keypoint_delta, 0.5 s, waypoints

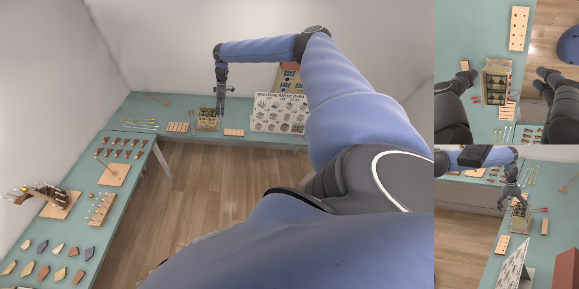R 25 711 874, 0 100 0, -9 0 -100, 118, tips 0 -71 177, 15 70 178, -15 69 178. Base. Camera 936, 0 80 61, 100 0 0

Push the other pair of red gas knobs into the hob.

R501500500500500503499500494t500500500i500500500m500500500 B500500500
